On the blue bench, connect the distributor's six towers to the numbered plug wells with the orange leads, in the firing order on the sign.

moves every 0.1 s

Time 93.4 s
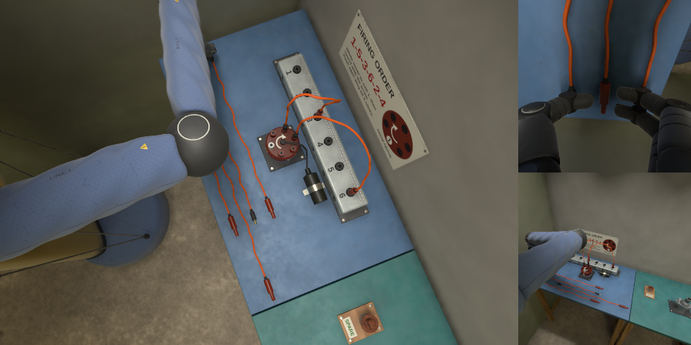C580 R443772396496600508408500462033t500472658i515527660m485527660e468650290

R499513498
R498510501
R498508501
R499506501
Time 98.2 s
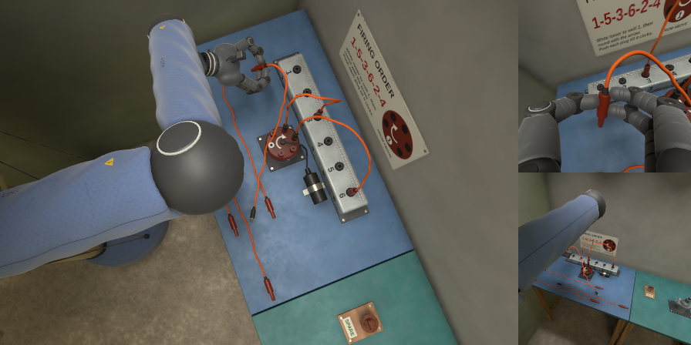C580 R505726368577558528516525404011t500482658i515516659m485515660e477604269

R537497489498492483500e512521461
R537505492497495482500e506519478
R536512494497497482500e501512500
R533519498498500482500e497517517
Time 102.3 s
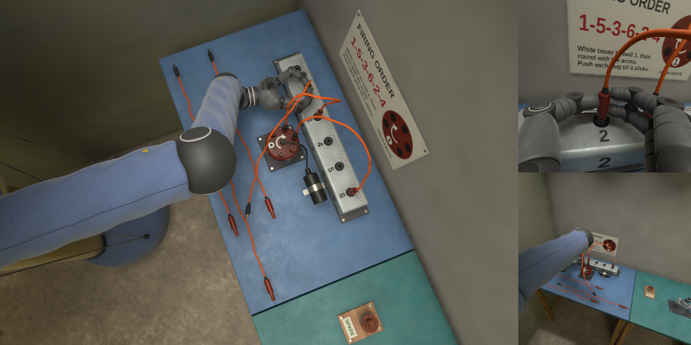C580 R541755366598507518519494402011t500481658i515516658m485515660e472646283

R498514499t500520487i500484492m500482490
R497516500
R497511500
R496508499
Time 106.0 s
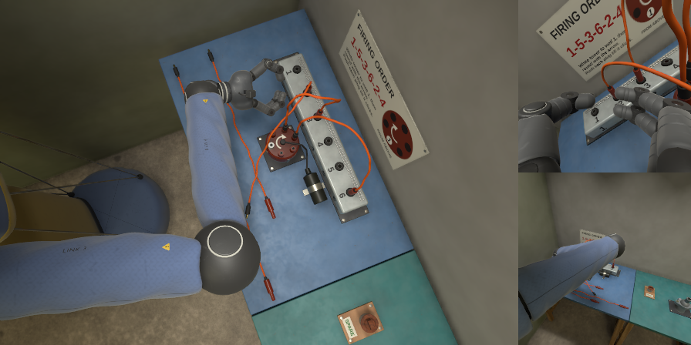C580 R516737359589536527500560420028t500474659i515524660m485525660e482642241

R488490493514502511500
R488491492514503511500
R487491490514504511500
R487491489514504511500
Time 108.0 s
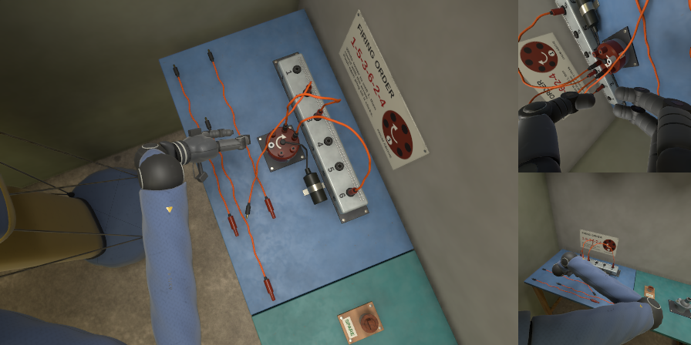C580 R484726314570561537429565526028t500474659i515524660m485525660e459680175

R491499471509512509500e495493486
R493499472508513510500e503481486
R496501472508513511500e505467484
R498502473507513511500e505464481
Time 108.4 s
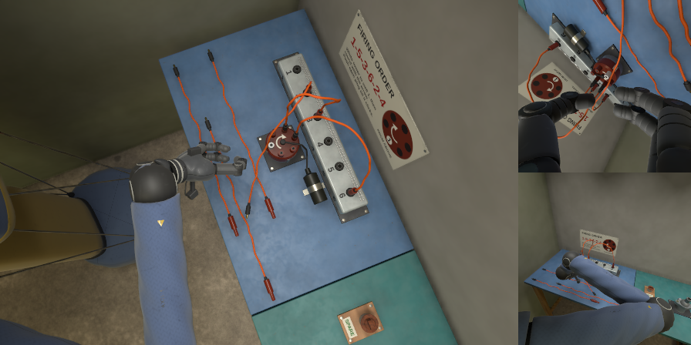C580 R481726301567567533427549548028t500474659i515524660m485525660e459672169

R500503474507513511500e502467482
R501504476506513511500e501470482
R503505478506514511500e498478483
R504505481506514512500
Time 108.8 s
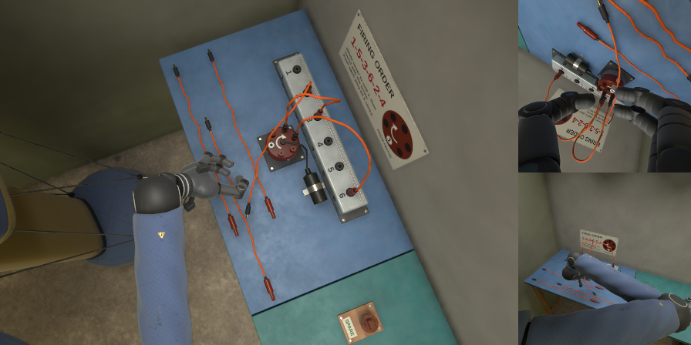C580 R483729290561574528432531567028t500474659i515524660m485525660e460660162

R503507483505513512500e495486486
R504507483505514511500e498481488
R504506485505514511500e497485489
R503507487505514511500e495493490
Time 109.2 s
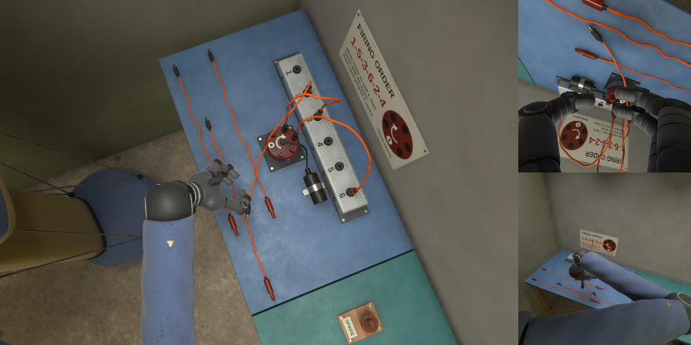C580 R485733282553582522444514582028t500474659i515524660m485525660e459654158

R503507488505514511500e494496491
R503508489504514510500e496497492
R503508489504515510500e497496493
R503508490504515510500e499489492
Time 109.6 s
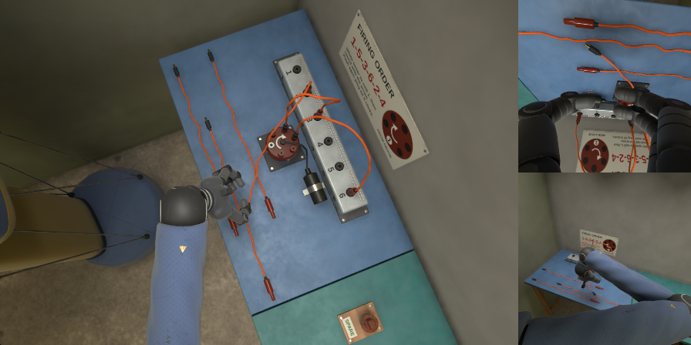C580 R487738277544588518463500593028t500474659i515524660m485525660e458652156

R502508491504515510500e500487495
R502507492504515509500e499491494
R502507493505515509500e495499493
R502507493505515509500e495500494
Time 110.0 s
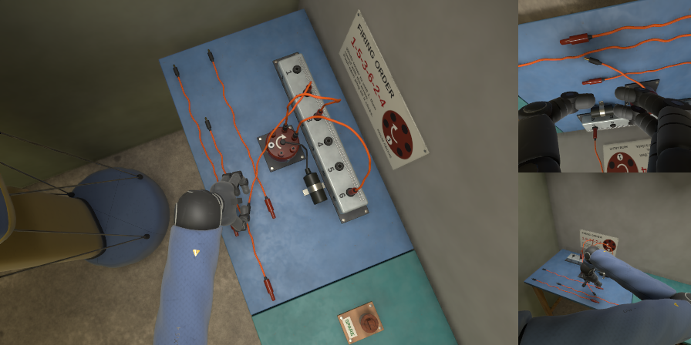C580 R488742273535592515487489599028t500474659i515524660m485525660e458649155

R500506494503511507500
R499502498501505503500
hold
R498498501500500500500
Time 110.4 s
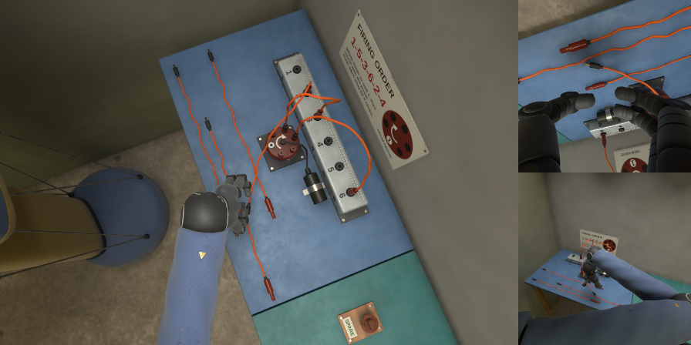C580 R488743272532594514495487599028t500474659i515524660m485525660e458649154

hold
R499500499501504502500
R500504497503510505500
R501507495504514507500
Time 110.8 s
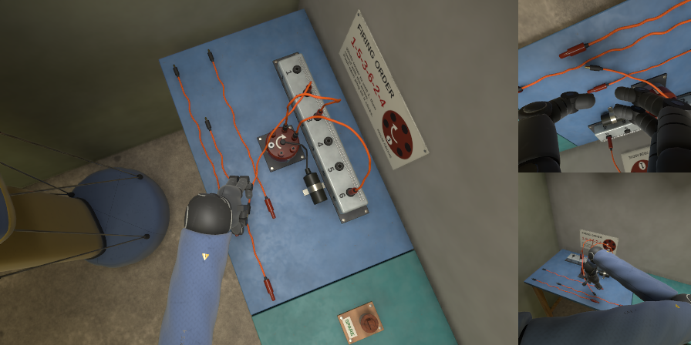C580 R489745271529595514506484598028t500474659i515524660m485525660e458649154

R501508494504516508500
R501507495504516508500
R500507495504516508500
R500507495504516507500
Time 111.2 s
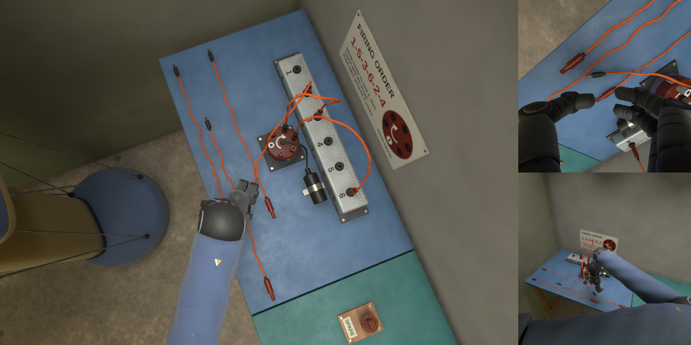C580 R489749268520597514532480593028t500474659i515524660m485525660e456650152

R500506495504517507500
R500506496504517507500
R500507496504516506500
R500507496504516506500
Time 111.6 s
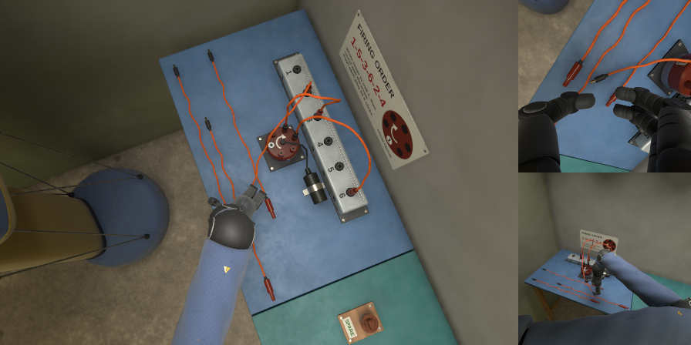C580 R490753266514598515557479580028t500474659i515524660m485525660e455651150

R499506497503517506500
R499506497503517506500
R498506497503517506500e497499496
R499505497503517505500
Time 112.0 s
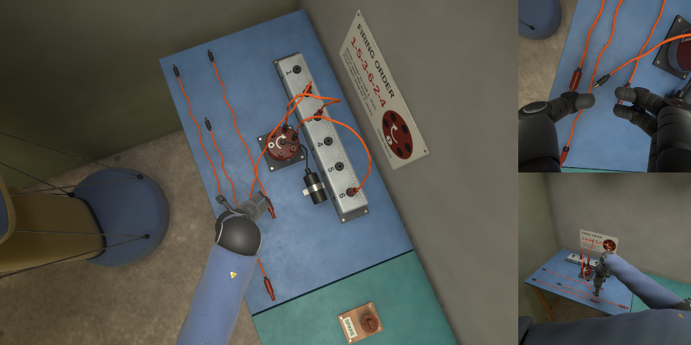C580 R490756265509598517578482561028t500474659i515524660m485525660e454652149

R499505497503517505500
R499506497503517506500
R499506498502518505500
R498506498502518505500
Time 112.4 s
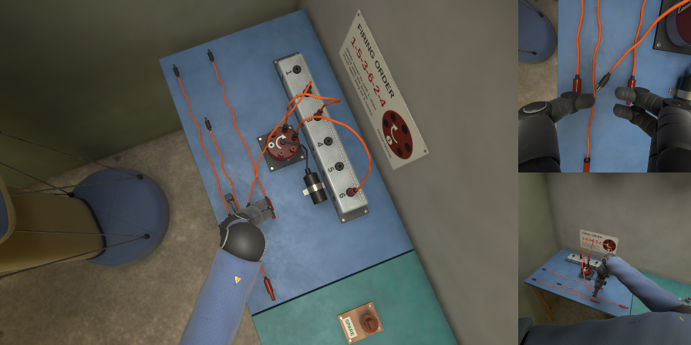C580 R490760264506598519592488537028t500474659i515524660m485525660e453653148

R498505498502517505500
R499505497501517504500
R499505497501517504500
R498507498501516504500
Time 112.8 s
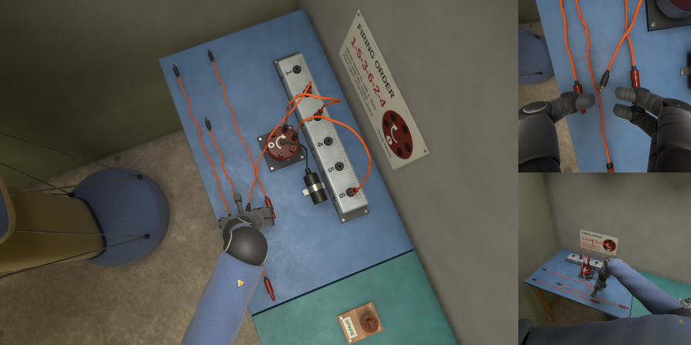C580 R490763262504598519599494511028t500474659i515524660m485525660e451655147

R498509497500514504500
R498508497500510503500
hold
hold
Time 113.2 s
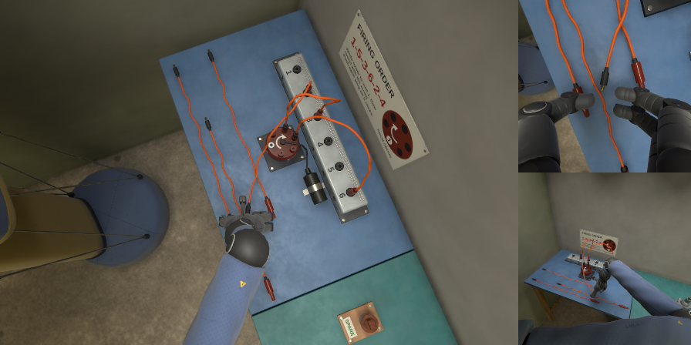C580 R490766261503598519600498499028t500474659i515524660m485525660e451656147

R498498501500500499500
hold
hold
R500503507496500501500t500502499i500499500m500499500
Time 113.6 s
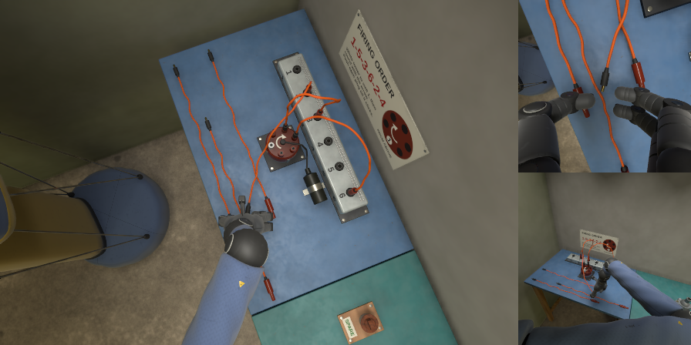C580 R490766261503598518600497499028t500474659i515524660m485525660e451656147

R500507514492500501500t500505498i500496499m500497499e519510530
R500509518491500501500t500502499i500499500m500499500e522510537
R500508518490500501500t500505498i500496498m500496498e523506539
R498508517490500501500t500499501i500500501m500499501e524500541
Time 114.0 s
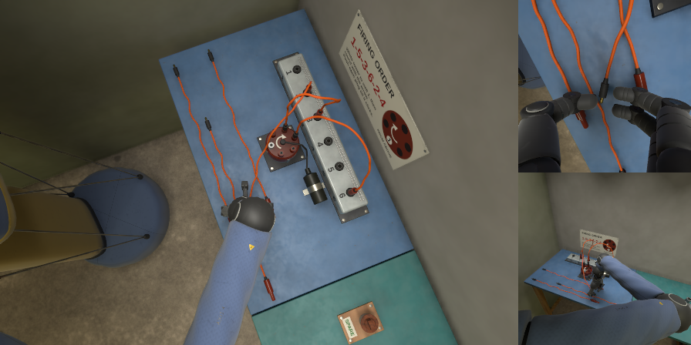C580 R490771268501600505600499499020t500479657i515521659m485522659e460660162

R499508515491500501500t500501500i500498500m500498500e522496538
R499509509494499501500t500498501i500501501m500500501e515496526
R498511503e506500512
R498510500e501502504
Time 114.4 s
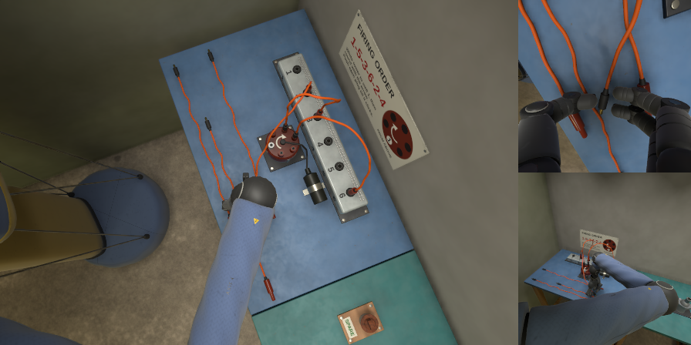C580 R490776271499600498600501500022t500477658i515522660m485522660e466658173

R499508500e500503502
R499505500
R498503501
R498501501
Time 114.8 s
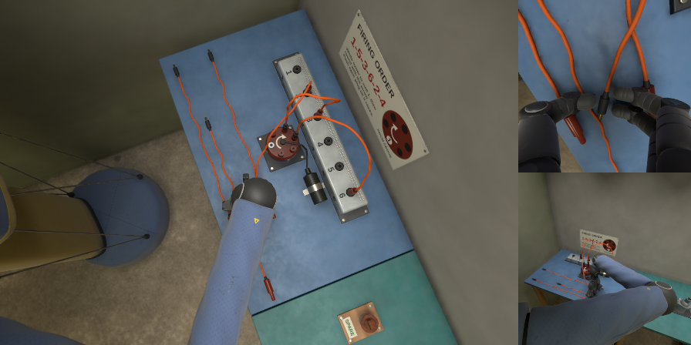C580 R490778271500600498600500500022t500477658i515522660m485522660e466659174

hold
Rt500499501
hold
Rt500504501i500496500m500496500
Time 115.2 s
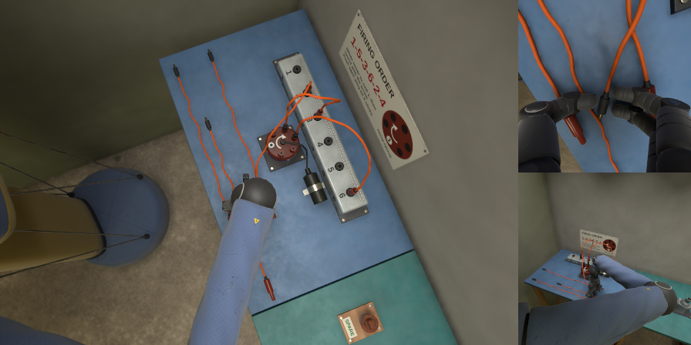C580 R490778271499600498600501500022t500477658i515522660m485522660e466659174

R499501501i500495500m500495500
R499503501t500504500i500495500
Rt500499500i500495500m500495500
R500502500500501499500i500495500m500495500
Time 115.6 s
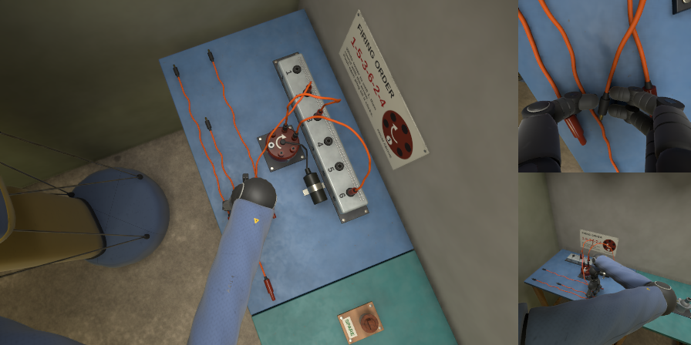C580 R490779271499600498600501500014t500479658i515516660m485516660e466660174

Ri500495500m500495500
Rt500499501i500495500m500495500
Ri500495500m500501500
Ri500495500
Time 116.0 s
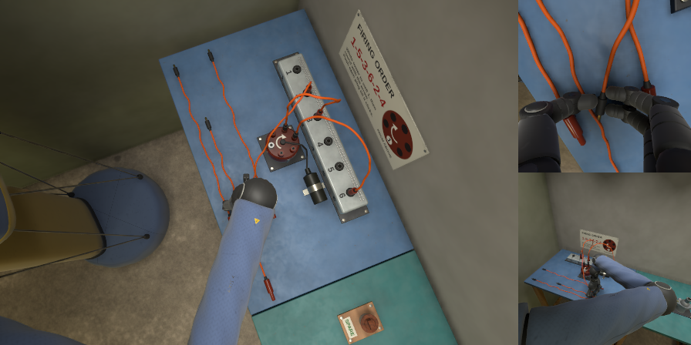C580 R490779271499600498600501499011t500478658i515510660m485513660e466660174

Rt500505500i500498499m500497499
Rt500513495i500493495m500489495
Rt500520489i500487491m500483491
Rt500522487i500484490m500482490
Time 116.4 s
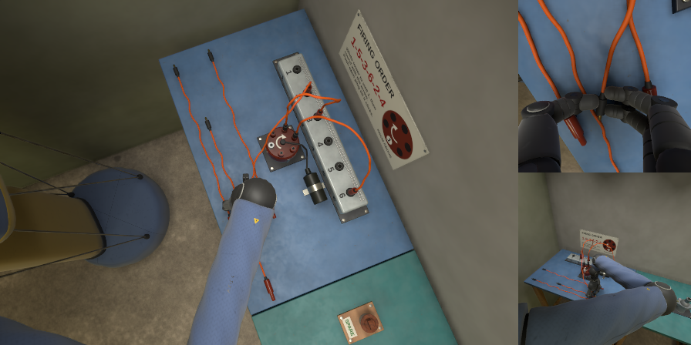C580 R490779271499600498600501499006t500481657i515509659m485510659e466660174

Rt500521489
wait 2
Ri500483490m500482490
hold
R500500500
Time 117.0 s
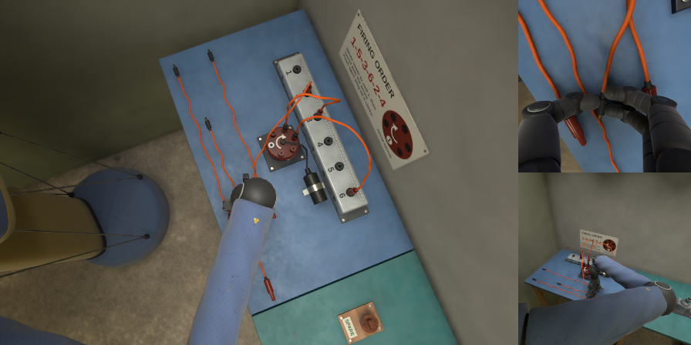C580 R490779271499600498600501499005t500482657i515509659m485510660e466660174

R500495500
R500487500
R499478501503500499500t500521488m500481489
R499471501506500499500
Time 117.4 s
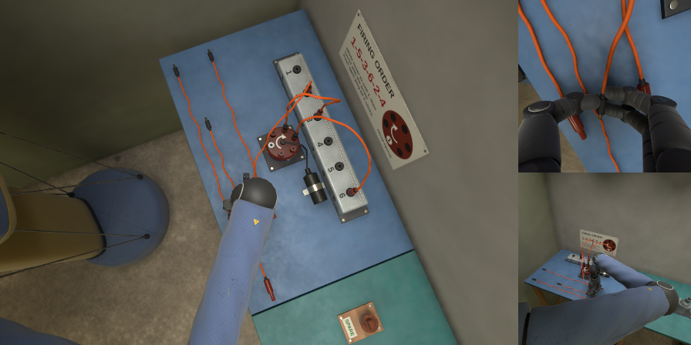C580 R490774271500600500600500499005t500482657i515509660m485511660e466658172

R500467500510500498500
R502465501515500498500
R503465501518500498500e476481454
R504465502519501498500
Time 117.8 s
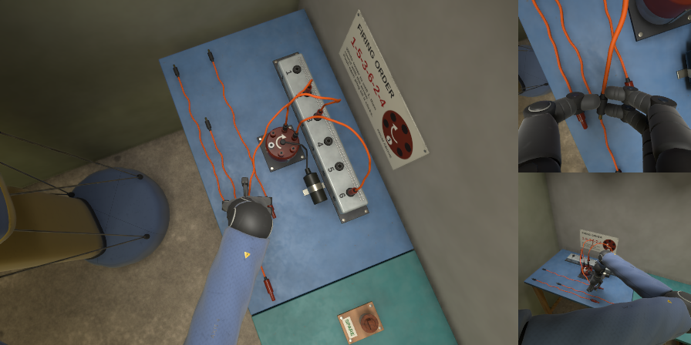C580 R492759272503598520600497499005t500482658i515509660m485511661e458650155

R505466503519501498500
R507467504519500498500
R508467505519500498500
R508468506519500498500
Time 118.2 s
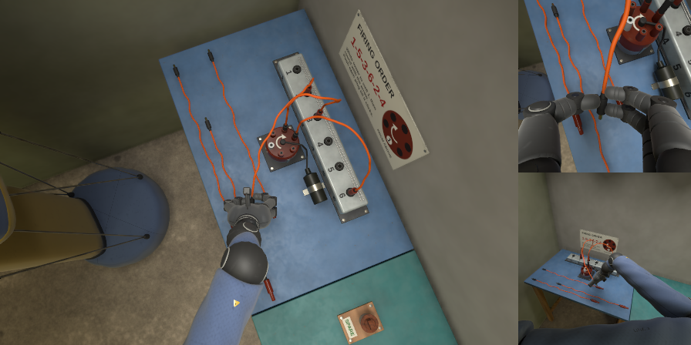C580 R495745274506589545600495497005t500482658i515509660m485511661e447645139

R511469508519501498500
R513471509519501498500
R517474512519500497500
R519479514519500497500
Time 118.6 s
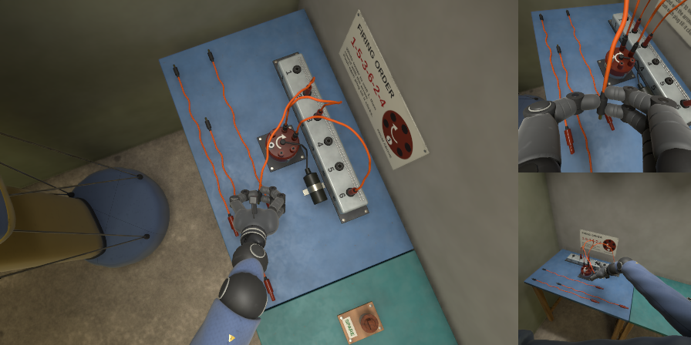C580 R501733279509574567600493494005t500482658i515509660m485511661e440642131

R522484517519501498500
R523490519519501498500
R523496522520501497500e504514507
R522501523519501497500
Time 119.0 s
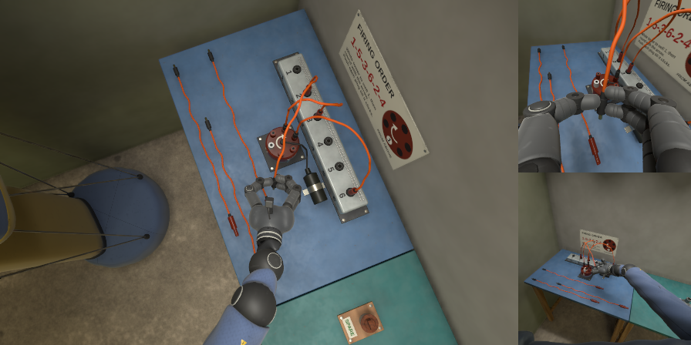C580 R512727288512552585599492491005t500482658i515509660m485511661e440645131

R520505525519501497500
R518508527519501497500
R516510528519501497500
R513512528519502497500
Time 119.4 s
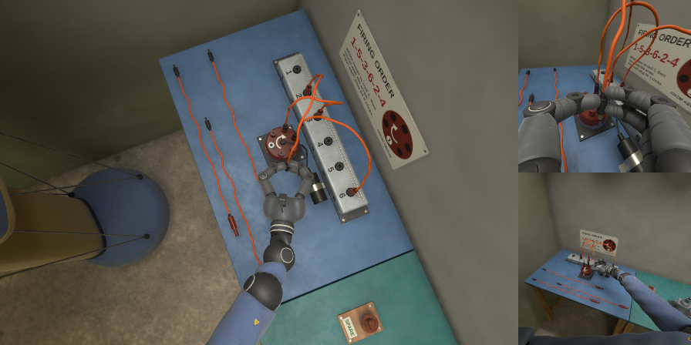C580 R520730299513527595599491489005t500482658i515509660m485511661e444658140

R510514529519502497500
R508516529518501498500
R505517527513501498500e505543532
R503516523508502499500e504532527
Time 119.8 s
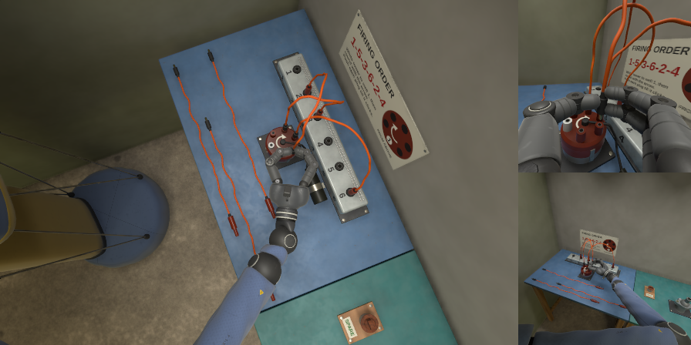C580 R525736312514503599599491486005t500482658i515509660m485511661e446677152

R501512516505502499500
R500509510502501499500
R499504506
hold
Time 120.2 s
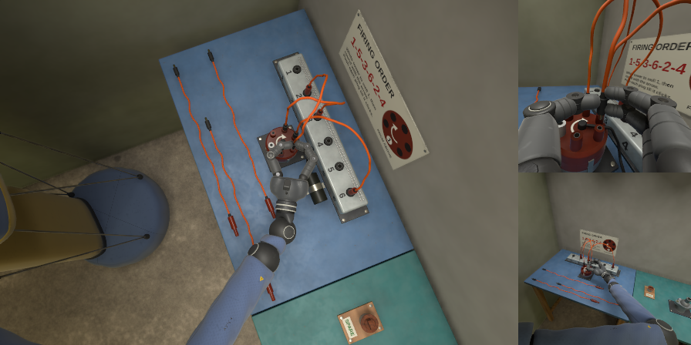C580 R526740317516499599598491484005t500482658i515509660m485511661e447684158

hold
R498499500
hold
R499501499500500501500
R500503498500500502500
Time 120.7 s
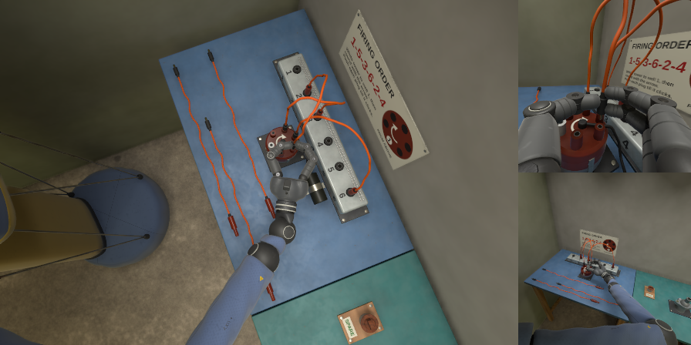C580 R526741316516499599598492484005t500482658i515509660m485511661e447684158

R500504497499500502500
R499504497499500502500
R499503499
R499503501
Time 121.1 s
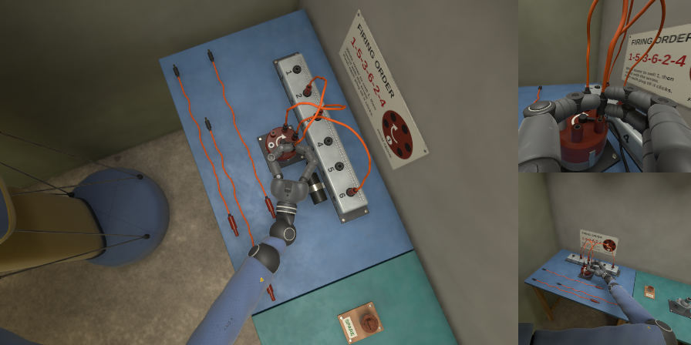C580 R526744315516500599599494484005t500482658i515509660m485511661e446684158

R499504503
R500505505
R499505503
R499504500
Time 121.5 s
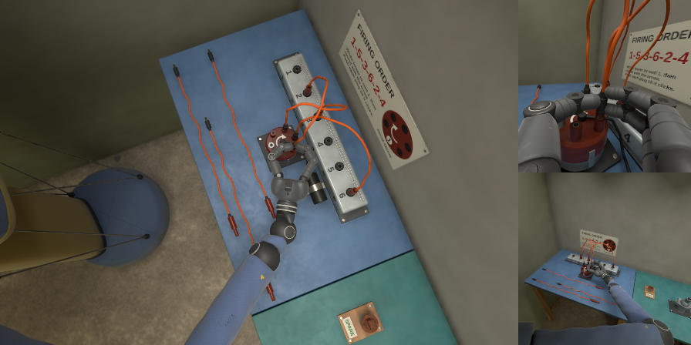C580 R526746316516500599599494484005t500482658i515509660m485511661e446686160

R498504499
hold
hold
hold
hold
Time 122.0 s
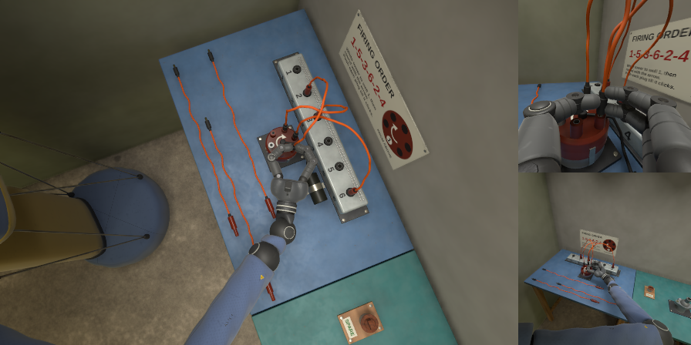C580 R526747316516500599599494484005t500482658i515509660m485511661e446687160

R499504500
R498509500
R498511500
R498512500
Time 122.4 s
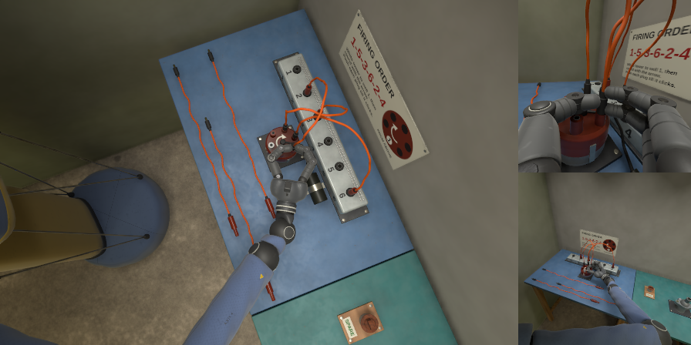C580 R526749316516500599599494484005t500482658i515509660m485511661e446688161

R498511499
hold
R498506499
R498501499e501498499
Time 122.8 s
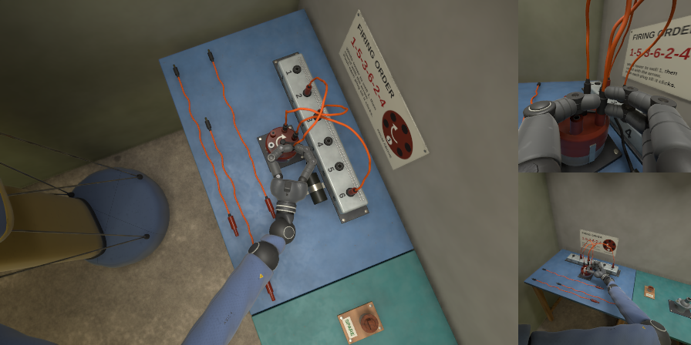C580 R526749316516500599599494484005t500482658i515509660m485511661e446688161

R498500499
hold
hold
Rt500519489i500485491m500483490
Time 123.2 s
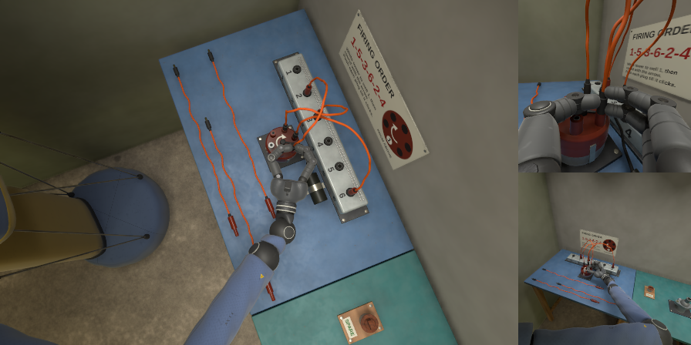C580 R526749316516501599599494484005t500482658i515509660m485511661e447687161

Rt500508495i500497496m500496495
Rt500495500i500512499m500510498
Rt500489502i500516499m500515499
Rt500488503i500517500m500515500
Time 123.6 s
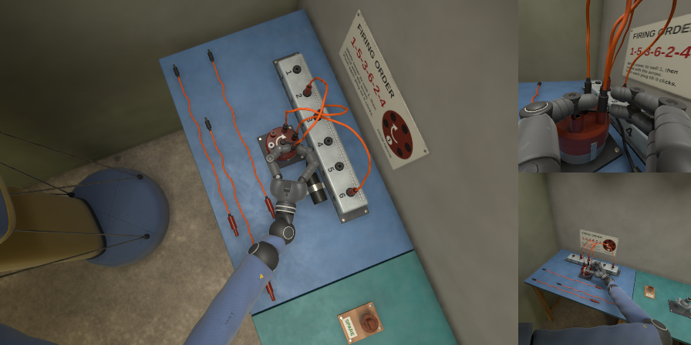C580 R526749316516501599599494484023t500475659i515521659m485522659e446687161

Rt500493501i500509501m500509501
Rt500498499m500503500
Rt500501499
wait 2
R498498498
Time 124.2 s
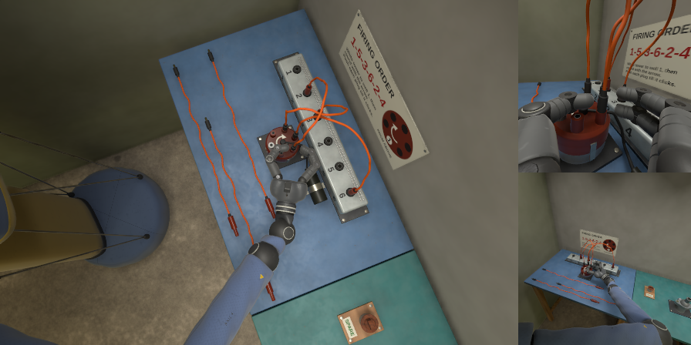C580 R526749316516500599599494484032t500472659i515527660m485527660e446687160

R497497492
R497495485
R495493479
R493490474
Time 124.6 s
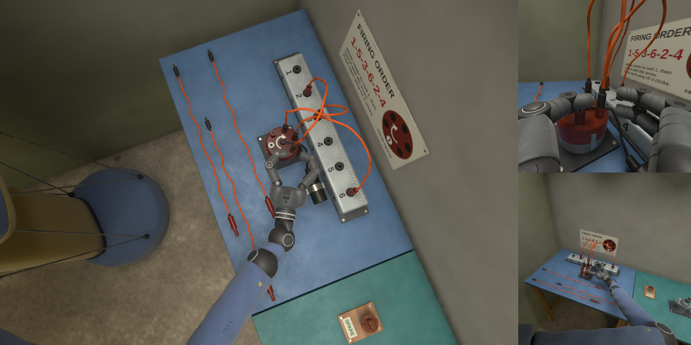C580 R525748310516500599599494484032t500472659i515527660m485527660e444685156

R493486469498499500500
R495485474494497500500
R498488484488494500500
R498492492484492500500
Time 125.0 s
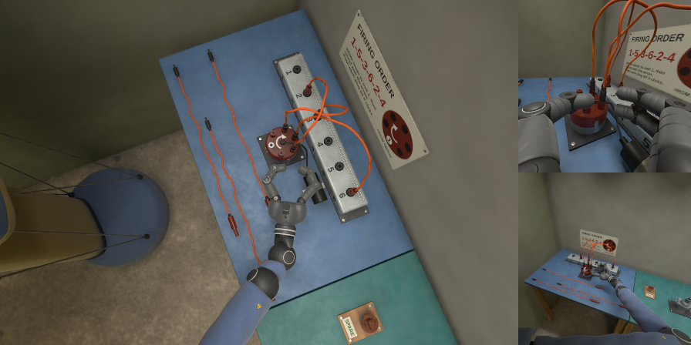C580 R523743299512510599599493489032t500472659i515527660m485527660e443673146

R499492494483492500500
R498492494483492500500e513466499
R498491493482493499500
R498491493482493499500
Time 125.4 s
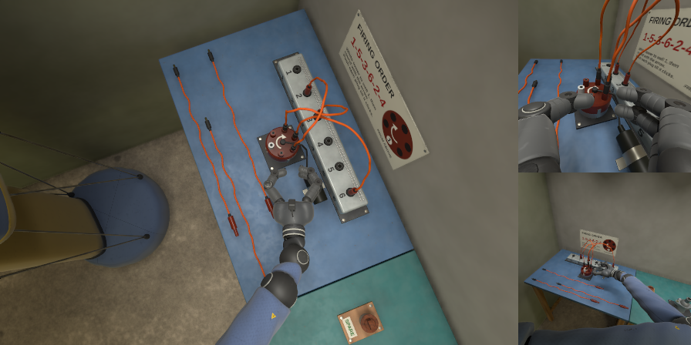C580 R523741296502534594600491501032t500472659i515527660m485527660e448659144

R497491494482492499500
R498491494481493499500
R497491494481493499500
R496491493482493498500
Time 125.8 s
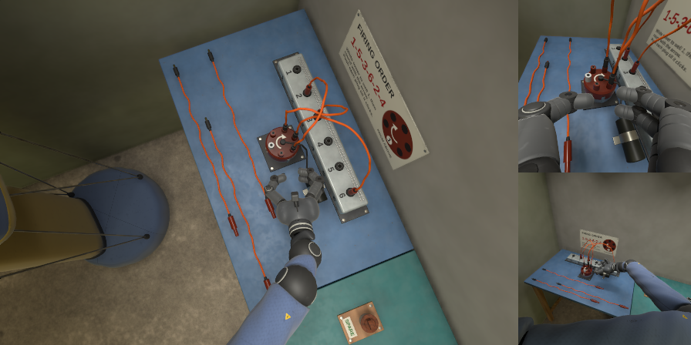C580 R522738292494557582599492513032t500472659i515527660m485527660e453649147

R495492493482493498500
R495492492481493498500
R494493492481494497500
R493492491481494497500e516481520
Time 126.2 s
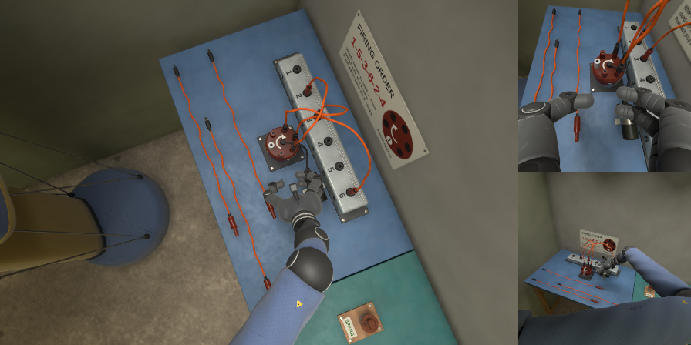C580 R520736287490577563597493524032t500472659i515527660m485527660e458641153

R492494490481495497500e516482521
R491495489481495496500e514485520
R489497489481496495500e514488521
R488500488482497495500e513490520
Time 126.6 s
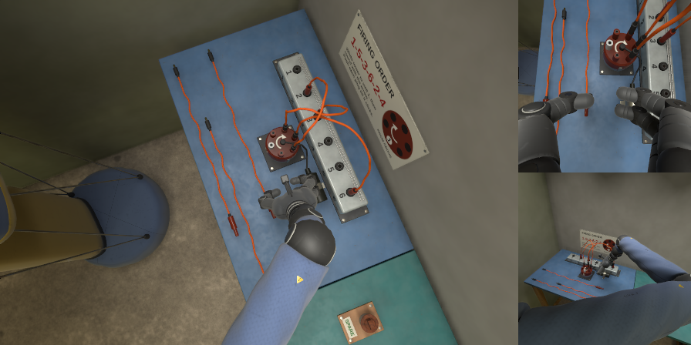C580 R517735281492591539595495532032t500472659i515527660m485527660e463634159

R487503487482497495500e511491518
R487510487482498494500e513496522
R487516488482499493500e513499524
R487524489482501492500
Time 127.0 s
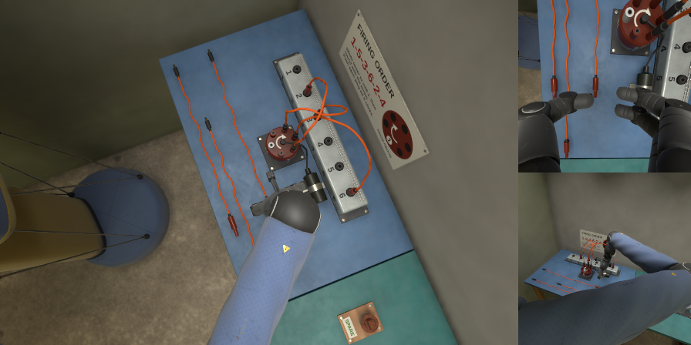C580 R512740273499599515593495536032t500472659i515527660m485527660e468631166

R487533491483502492500e514507530
R490537494485502493500e515502533
R492536496488501494500e513502530
R494531497492500496500e509508524
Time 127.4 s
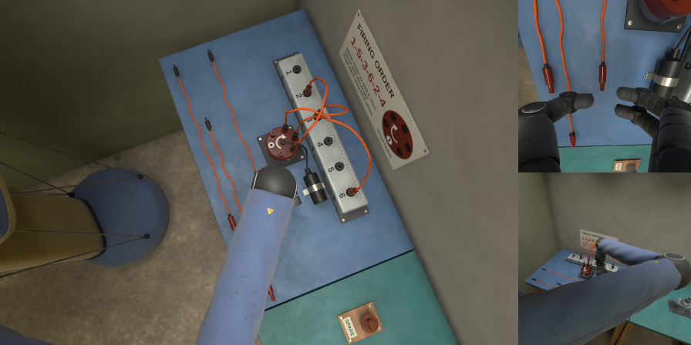C580 R509755269510599493593493535032t500472659i515527660m485527660e473632179

R496525498495499498500
R497516499497499498500
R497506499
hold
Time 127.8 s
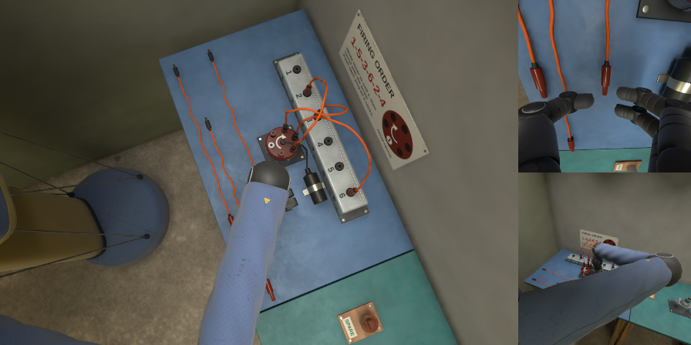C580 R508763268512598488593493536032t500472659i515527660m485527660e475635183

hold
hold
hold
R498507508500500502500
